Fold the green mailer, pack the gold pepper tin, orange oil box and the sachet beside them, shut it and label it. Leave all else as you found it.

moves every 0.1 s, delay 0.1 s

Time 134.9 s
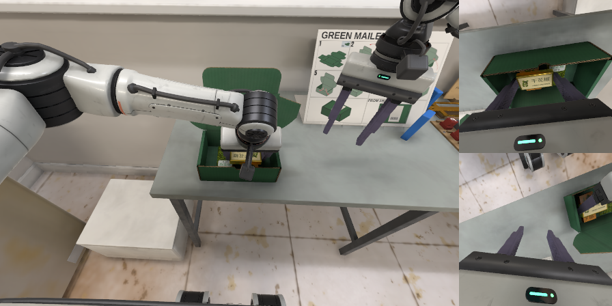C550 R570581329500600500415500552064e619520272 L514609336502591542400500503094e439533303 E502550

hold
hold
hold
hold
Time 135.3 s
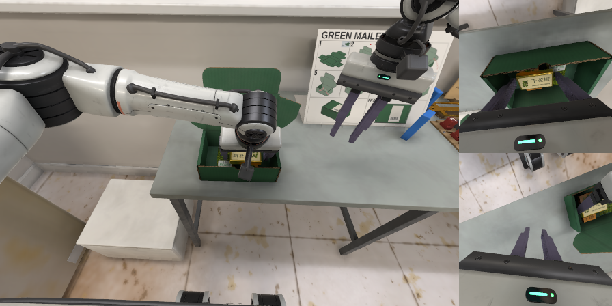C550 R570581329500600500415500552032e619520272 L514609336502591542400500504107e439533303 E502550

L500498499
L500487494
L499473489
R500500500 L498459489500501501500e495477498
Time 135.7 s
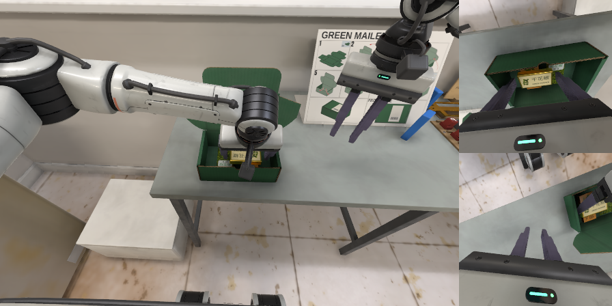C550 R570581329500600500415500552032e619520272 L514604334502591542400500504107e438531303 E502550

L495451491499504501500e491471496
L485456496497514503500
R498498501500502500500 L475465501495524506500
R490489505500513500500 L470473503494529507500
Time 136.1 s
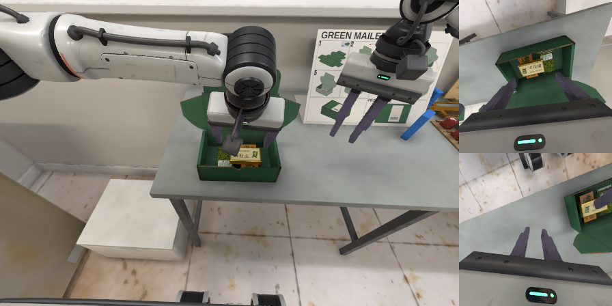C550 R570581329500600500415500552032e618520272 L509585331505592540402497519107e432521302 E502550

R482481509500526500500 L468479504493530507500
R478478512500531500500 L467481504493530507500
R479478512500531499500 L467481504494530507500
R479477511500532500500 L467481504495530507500
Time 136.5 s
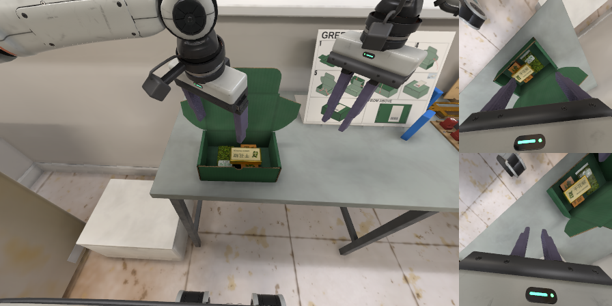C550 R562573333500600500440500580032e613516276 L495575333510596527422491562107e416518297 E502550

R478477512501532500500e478482511 L467481504494530507500e482495490
R477478514501531500500 L467481504494530507500e487493492
R477480518501530500500 L467481504494530507500
R476490529500523500500 L466481505495530507500
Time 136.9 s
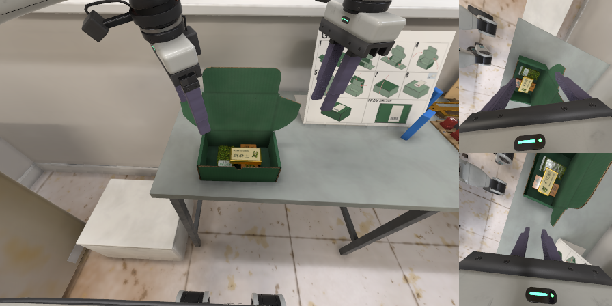C550 R552562339500600500485500599032e602508282 L480567335509599513459492591107e408516294 E502550

R476500536500515500500 L468482508495530507500
R484504525501507500500 L476486518495528507500
L488491529496525506500
L507500538498515504500
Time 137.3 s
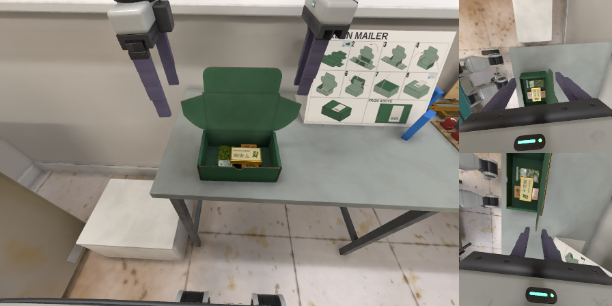C550 R544561350501600500505500600032e587507289 L468559341503600502502498600107e409515293 E502550

L520509541
L516509527501501501500
L506503510
R499499500500500500500 Le500496499
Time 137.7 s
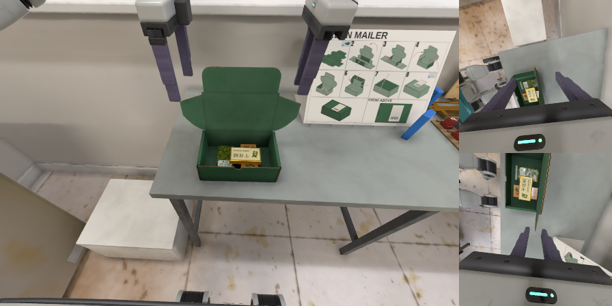C550 R544562350500600501504499600032e587507289 L473561353500600500511500599107e424515299 E502550

hold
hold
hold
hold
R500510499500501500500 L500510500500498500460
